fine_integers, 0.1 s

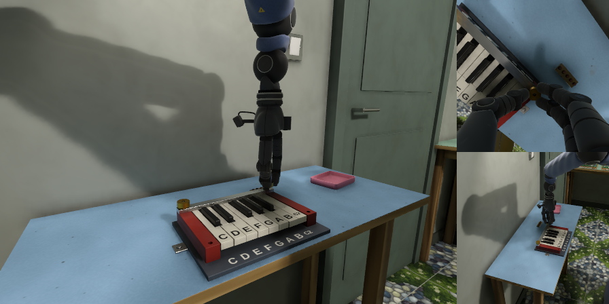R 334 -727 868, 0 0 -100, -62 -79 0, 12, tips 0 -18 176, 15 16 177, -15 16 178. Base. Camera 608 -241 1047, -33 -92 -20, -94 34 -1
33414,-72700,86803,29691,-10239,13,1197,0,-1799,17594,1517,1650,17727,-1517,1647,17759,0,0,0

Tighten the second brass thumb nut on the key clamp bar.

33391,-72740,86829,26986,-16073,-14,0,0,-151,16948,1517,472,17243,-1517,377,17333,-2,1,3
